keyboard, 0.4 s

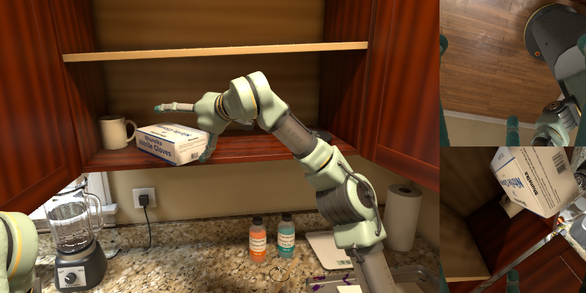R -76 179 741, -55 37 75, -58 47 -67, 142, tips 0 -93 140, 80 47 140, -80 47 140. L -242 423 255, 0 100 0, 65 0 76, 142, tips 0 82 147, 71 -41 147, -71 -41 147. Camera 1683, -1 31 95, 100 4 0

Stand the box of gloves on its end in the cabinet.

R> d38 f58 s14 k10 q4 l8
